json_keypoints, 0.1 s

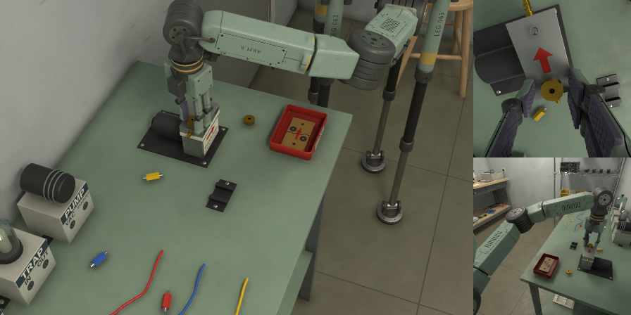R 539 -495 116, -1 1 -100, 62 78 0, 39. Base. Camera 1483 -398 1057, -66 0 -75, 1 100 -2
{"arm": {"points": [539.2, -495.8, 236.1, 520.3, -518.2, 116.1, 556.9, -472.2, 116.1]}, "base": [0.0, 0.0, 0.000]}

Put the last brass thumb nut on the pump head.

{"arm": {"points": [534.6, -489.8, 261.4, 517.4, -518.1, 141.6, 551.9, -463.3, 141.2]}}
